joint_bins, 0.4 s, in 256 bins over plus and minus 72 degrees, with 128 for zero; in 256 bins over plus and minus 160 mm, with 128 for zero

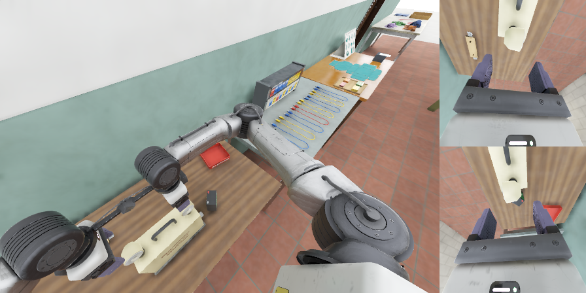R joints 79 39 -76 124 87 -101 6, 412 -132 352, 0 0 -100, 98 -21 0, 70. L joints 81 27 -78 112 85 -100 -19, 454 65 352, 0 0 -100, -98 20 0, 70. Torso joints 420. Base. Head -56 50. Camera 202 -64 804, 35 -53 -77, -83 -55 0

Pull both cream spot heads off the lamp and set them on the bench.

128 128 128 128 128 128 128 190 128 128 128 128 128 128 128 190 105 128 128 128 128 128
